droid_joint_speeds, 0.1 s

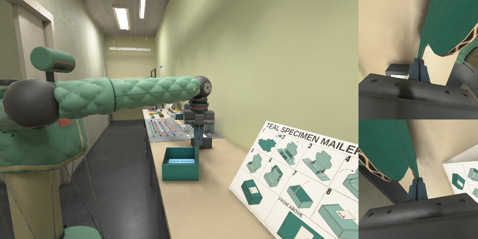R joints 103 40 -95 87 99 -93 -47, 879 -224 185, -1 0 -100, 100 7 -1, 2. L joints 95 33 -84 92 95 -98 -19, 836 92 185, -1 0 -100, -98 -20 1, 2. Torso joints 578. Base. Camera 918 -970 404, -15 97 -17, 99 15 -1

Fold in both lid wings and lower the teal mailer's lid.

[0.03, 0.10, -0.05, 0.22, -0.08, 0.12, 0.75, 1.00, 0.00, 0.04, -0.02, 0.18, -0.09, 0.05, 0.76, 1.00, 0.010, 0.000, 0.000, 0.00]
